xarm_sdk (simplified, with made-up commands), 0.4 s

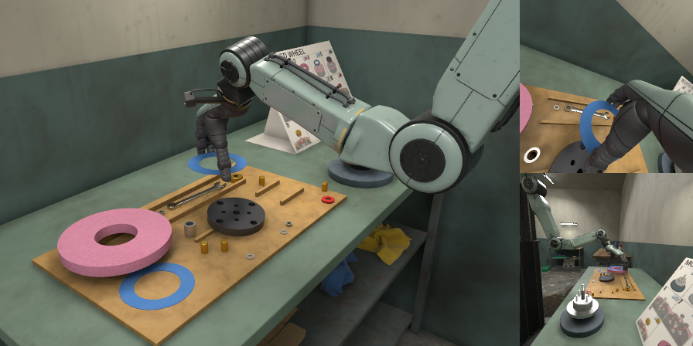R 670 133 124, 3 0 -100, 98 -18 3, 115, tips 19 -14 147, 28 126 149, 5 126 150, -16 121 145. Base. Camera -116 556 493, 75 -52 -41, -57 -83 0
arm.set_servo_cartesian([669.7, 132.8, 123.6, 178.4, -0.3, 79.4])
arm.set_gripper_position(850)
arm.move_thumb(19.3, -13.7, 147.0)
arm.move_index(27.6, 125.9, 148.5)
arm.move_middle(5.0, 125.9, 149.7)
arm.move_ring(-16.3, 120.9, 145.0)
base.move(0.0, 0.0, 0.0)

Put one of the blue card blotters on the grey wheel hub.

arm.set_servo_cartesian([661.6, 35.5, 137.8, 178.6, 0.2, 78.9])
arm.move_thumb(19.2, -13.4, 146.8)
arm.move_index(27.5, 125.3, 148.7)
arm.move_middle(5.0, 125.8, 149.8)
arm.move_ring(-16.3, 121.5, 145.0)
base.move(-0.1, 0.0, 0.0)
